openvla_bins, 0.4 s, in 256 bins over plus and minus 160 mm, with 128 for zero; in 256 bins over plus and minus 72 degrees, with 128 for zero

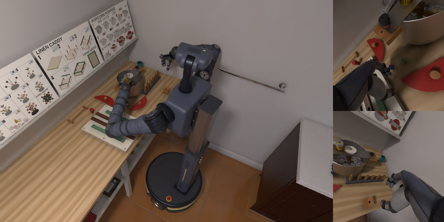R -5 -340 1591, -7 66 75, -43 -69 58, 45, tips 15 17 124, 24 77 125, 6 77 125, -10 40 66, -21 39 59. L -318 -38 1580, 19 77 61, 81 23 -54, 35, tips 15 -22 124, 23 -71 125, 6 -73 125, -10 -40 65, -21 -40 59. Base. Camera 2090, 7 -66 -75

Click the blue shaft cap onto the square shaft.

128 128 128 128 128 128 119 128 128 128 128 128 128 128 128 128 128 128 128 128 128 128 125 127 131 129 126 130 93 128 129 129 128 127 129 128 129 128 128 128 128 128 128 129 128 128 128
